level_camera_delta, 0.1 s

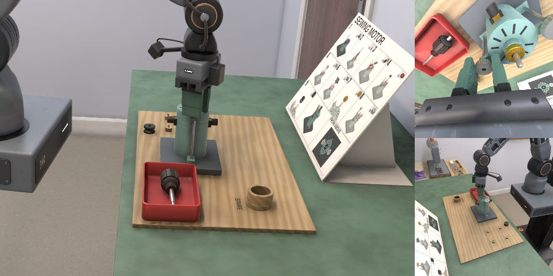R 17 467 1255, 0 100 0, 38 0 93, 25. Base. Camera 1409, 3 39 92, 100 -8 0

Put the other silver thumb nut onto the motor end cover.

R500501500500525500495 B500500500
